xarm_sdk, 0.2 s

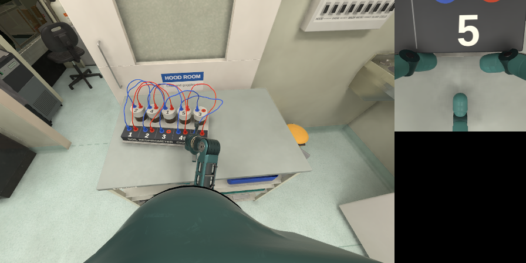R 473 -58 892, 32 -8 -94, -67 -73 -17, 54, tips 0 -37 143, 28 16 142, -33 19 143. Base. Head -8 54. Camera 92 -10 1571, 58 -8 -81, -14 -99 0
arm.set_servo_cartesian([473.5, -58.4, 892.1, -169.9, -16.5, -45.3])
arm.set_gripper_position(313)
arm.move_thumb(0.0, -36.6, 143.1)
arm.move_index(27.7, 16.0, 141.9)
arm.move_middle(-32.8, 19.0, 143.2)
base.move(0.0, 0.0, 0.0)
head.move(-8.2, 54.4)

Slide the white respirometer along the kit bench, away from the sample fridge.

arm.set_servo_cartesian([496.3, -60.4, 892.1, -169.9, -16.5, -41.3])
arm.set_gripper_position(357)
arm.move_thumb(0.0, -37.4, 143.3)
arm.move_index(37.2, 21.3, 144.1)
arm.move_middle(-32.6, 19.1, 143.3)
base.move(0.1, 0.0, 0.0)
